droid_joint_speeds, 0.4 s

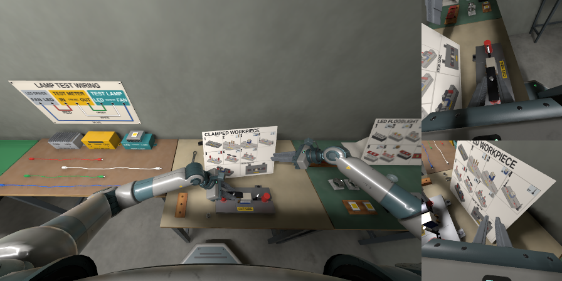R joints 9 60 -21 107 -97 49 -34, 573 -350 166, 46 55 -70, 77 -64 0, 20. L joints 34 24 -71 115 -129 62 -15, 398 -109 104, -1 -66 -75, -100 2 0, 28. Torso joints 930. Base. Head 0 48. Camera 133 -3 793, 67 0 -75, 0 -100 0

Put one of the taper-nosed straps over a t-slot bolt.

[0.00, 0.00, 0.00, 0.00, 0.00, 0.00, 0.00, 0.85, 0.00, 0.00, 0.00, -0.01, 0.00, 0.00, 0.00, 0.67, 0.000, 0.000, 0.000, 0.000, 0.00, 0.00]
